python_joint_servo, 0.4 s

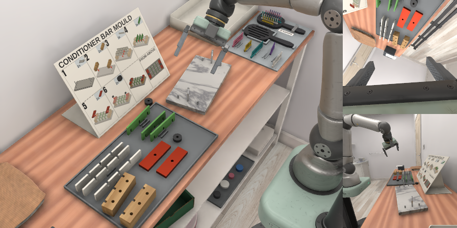R joints 4 8 -10 105 45 83 34, 467 58 325, 2 70 -71, -87 -34 -36, 110. Torso joints 482. Camera -25 836 1062, 41 -55 -72, -80 -60 0
arm.servo_j([0.077, 0.132, -0.167, 1.827, 0.788, 1.450, 0.600])
arm.gripper.move(0.110)
torso.move(0.482)

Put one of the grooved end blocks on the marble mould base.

arm.servo_j([0.076, 0.130, -0.168, 1.819, 0.786, 1.457, 0.608])
torso.move(0.470)
